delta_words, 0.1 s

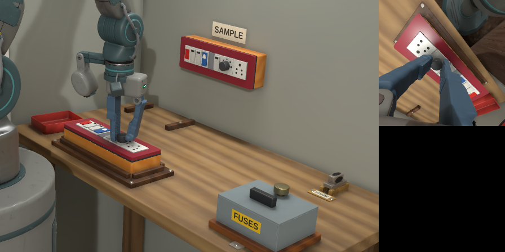R -130 506 1360, 0 100 2, -96 0 28, 22. Camera 581, 2 33 94, 100 -7 0

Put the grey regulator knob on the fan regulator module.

R right 1 up 1 tipaway 0 close 22
